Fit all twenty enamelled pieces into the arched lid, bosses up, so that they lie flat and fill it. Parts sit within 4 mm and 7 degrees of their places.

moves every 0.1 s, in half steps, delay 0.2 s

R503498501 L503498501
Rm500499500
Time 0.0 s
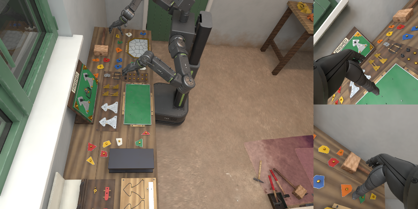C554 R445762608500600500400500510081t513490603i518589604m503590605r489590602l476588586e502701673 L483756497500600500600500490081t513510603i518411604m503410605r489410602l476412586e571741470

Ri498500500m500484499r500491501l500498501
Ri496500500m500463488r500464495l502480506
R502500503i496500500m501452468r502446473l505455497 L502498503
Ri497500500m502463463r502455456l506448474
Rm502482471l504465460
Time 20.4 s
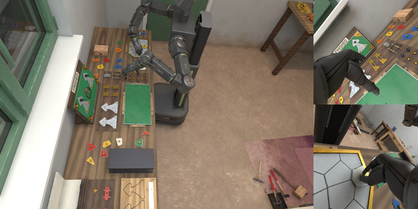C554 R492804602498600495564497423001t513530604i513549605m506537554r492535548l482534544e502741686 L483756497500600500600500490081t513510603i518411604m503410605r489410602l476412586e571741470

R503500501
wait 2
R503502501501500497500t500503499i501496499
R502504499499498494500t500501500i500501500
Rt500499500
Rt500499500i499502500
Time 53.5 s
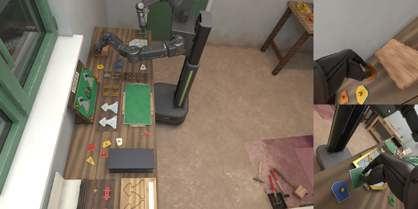C554 R498793671500600500534500406001t513529605i514548606m506537554r492536548l482535544e551733725 L415791585499600500600501498001t513470605i514450605m505463558r492466552l482466546e486739523

L691492602501588497500t501492498m500500498r500499498e509496476
L693496602501590497500i501508498l500499499e503502493
L693498602501590497500m500499498r500499498e496502512
L694498604501590497500l500499499e488500531
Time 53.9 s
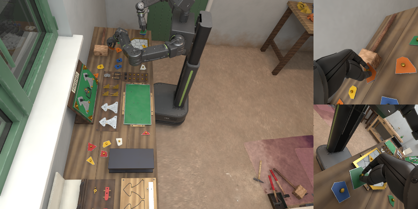C554 R498793671500600500534500406001t513529605i514548606m506537554r492536548l482535544e551733725 L443787601499600500589501455000t513469605i514450605m505463556r492465550l482466546e488738518

L694500604501590497500l500500499
L684504599501586497500
L670514591501578497500
L638534573502564499500
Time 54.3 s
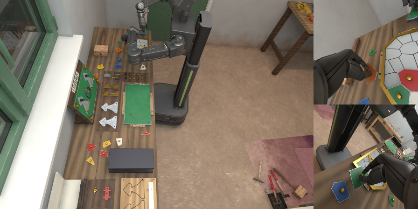C554 R498793671500600500534500406001t513529605i514548606m506537554r492536548l482535544e551733725 L476787619499600500554500416000t513469605i513451606m505462555r492464549l482465544e486738524

L598560550502546499500
L560574529502528499500e501548532
L531574512e504542518
L514556503
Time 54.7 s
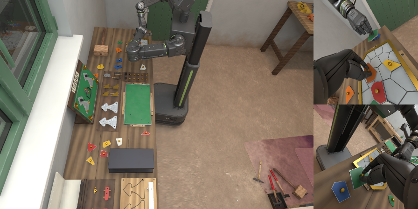C554 R498793671500600500534500406001t513529605i514548606m506537554r492536548l482535544e551733725 L492793628499600500530500404000t513469605i513451606m505462555r492464549l482466544e484743532

L507534500
L504516500t501495498i501505498
Li501504498m500501501r500501501l500500501
Lm500501502
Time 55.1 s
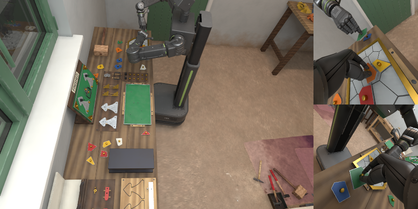C554 R498793671500600500534500406001t513529605i514548606m506537554r492536548l482535544e551733725 L495802629500600500526500403000t513469605i513451606m505462555r492464549l482466544e485747534

hold
Lr499500501l501501501
Rt503510497 L501500497500502500500
L501502497500504500500
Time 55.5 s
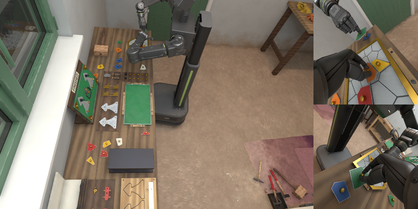C554 R498793671500600500534500406001t513529605i514548606m506537554r492536548l482535544e551733725 L495802629500600500526500403000t513469604i514450605m505463557r492465550l482466545e485748534

L502504499
L503508498501504502500
L503508498
L506508494
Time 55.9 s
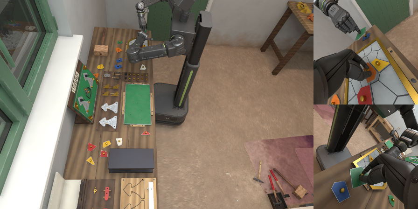C554 R498793671500600500534500406001t514529605i514548606m506537554r492536548l482535544e551733725 L495803629500600500524500403000t513469604i514450605m505463557r491465550l482467546e485748534

L506506494
hold
hold
Rt500510497
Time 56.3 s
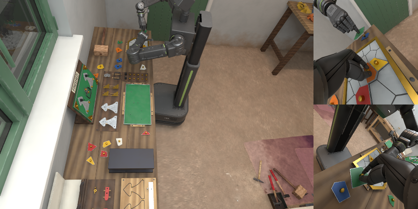C554 R498793671500600500534500406001t514529605i514548606m506537554r492536548l482535544e551733725 L495804629499600500523500403000t513469604i514450605m505463557r491465550l482467546e485749533

hold
hold
L502500499t500498500i500503500
L502502499498500501500t500501500i500501500
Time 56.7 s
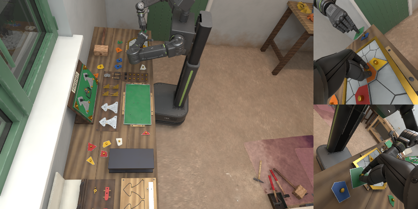C554 R498793671500600500534500406001t514529605i514548606m506537554r492536548l482535544e551733725 L495804629499600500523500403000t513469604i514450605m505463557r491465550l482467546e485749533

Li500499500
Lt500501500i500498500
L501498497500500500500t500502500i500497500
L501496497t500503500i500497500
